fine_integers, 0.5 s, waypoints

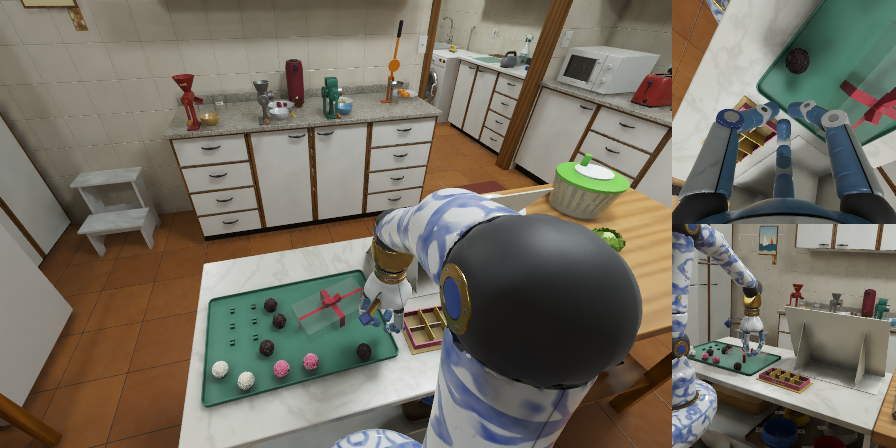R 382 -62 84, -1 -1 -100, 97 23 -1, 13, tips 0 -15 147, 12 7 146, -13 7 146. Base. Camera 24 131 651, 77 -19 -61, -24 -97 0
38184,-6208,8437,19450,24633,-250,1264,0,-1481,14668,1188,687,14635,-1261,698,14629,0,0,0

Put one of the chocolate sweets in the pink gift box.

37962,-2038,6637,22471,21993,-40,1225,0,-1424,14627,1210,710,14649,-1207,702,14637,-6,9,3
